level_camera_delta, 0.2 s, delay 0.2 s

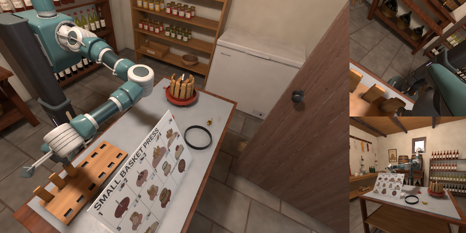R -365 588 301, 0 100 1, -88 -1 47, 29, tips 15 25 124, 24 68 125, 6 69 125, -10 40 66, -21 39 60. Base. Camera 1549, 6 72 69, 100 -8 0

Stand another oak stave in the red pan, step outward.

R501503501500500500499t500502500i500498500m500498499r500500500l500500500 B500500500
